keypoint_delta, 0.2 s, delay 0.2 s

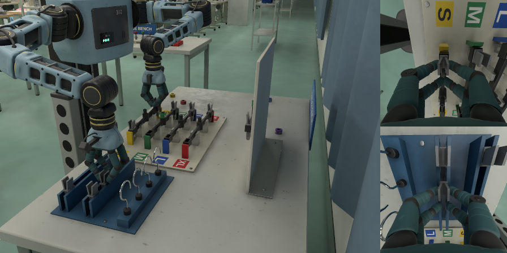R -210 457 741, 0 100 0, -95 0 32, 11, tips 19 -13 131, 19 14 132, -19 13 130, -19 -12 131. L -136 438 1227, 0 100 0, 95 0 -30, 7, tips 18 12 129, 19 -12 130, -19 -5 127, -19 5 127. Base. Camera 523, 0 40 92, 100 0 0

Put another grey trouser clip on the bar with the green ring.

R500438499491499504511499498t500513494i500479490m500484493r500516492 L500512501507501497492501501t500505500i500495500m500495501r500505500 B500500500
